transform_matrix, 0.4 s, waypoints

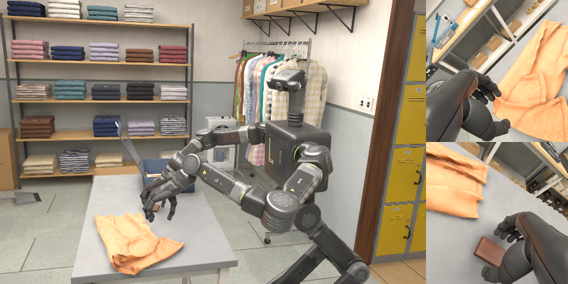R 574 -171 27, 0 0 -100, 96 -27 0, 60, tips 15 9 124, 21 84 125, 4 85 125, -12 85 122, -28 87 109. L 579 199 153, 5 -1 -100, -98 20 -5, 42, tips 15 -18 124, 21 -75 125, 4 -76 126, -13 -76 122, -27 -78 109. Base. Camera 683 1308 713, -23 -94 -26, -97 23 4
right matrix: 0.268 0.963 -0.001 0.574 0.963 -0.268 -0.001 -0.171 -0.001 -0.001 -1.000 0.027; gripper: 0.060; thumb: 0.015 0.009 0.124; index: 0.021 0.084 0.125; middle: 0.004 0.085 0.125; ring: -0.012 0.085 0.122; little: -0.028 0.087 0.109
left matrix: -0.199 -0.979 0.046 0.579 -0.980 0.199 -0.008 0.199 -0.002 -0.046 -0.999 0.153; gripper: 0.042; thumb: 0.015 -0.018 0.124; index: 0.021 -0.075 0.125; middle: 0.004 -0.076 0.126; ring: -0.013 -0.076 0.122; little: -0.027 -0.078 0.109
base: 0.000 0.000 0.000

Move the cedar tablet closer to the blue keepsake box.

right matrix: 0.268 0.963 -0.001 0.574 0.963 -0.268 -0.001 -0.171 -0.001 -0.001 -1.000 0.012; thumb: 0.015 0.009 0.125; index: 0.021 0.085 0.125
left matrix: -0.200 -0.979 0.046 0.578 -0.980 0.199 -0.008 0.199 -0.002 -0.046 -0.999 0.153; thumb: 0.015 -0.018 0.125; middle: 0.004 -0.076 0.125; ring: -0.013 -0.075 0.122
